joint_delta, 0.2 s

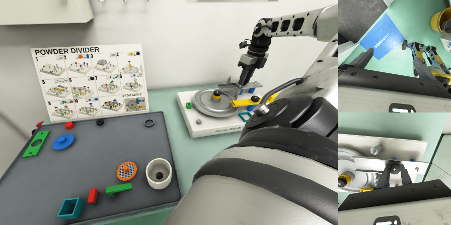R joints 27 112 -53 67 -62 77 158, 219 -703 120, 0 0 -100, -33 -94 0, 28. L joints 73 117 -53 128 -71 101 -165, 215 440 197, 0 0 -100, 0 -100 0, 110. Torso joints 441. Base. Head -47 42. Camera 97 -61 421, 51 -55 -67, -73 -68 0

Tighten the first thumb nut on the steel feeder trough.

R501495504494496508517487 L500499501500501501501500 B500500500
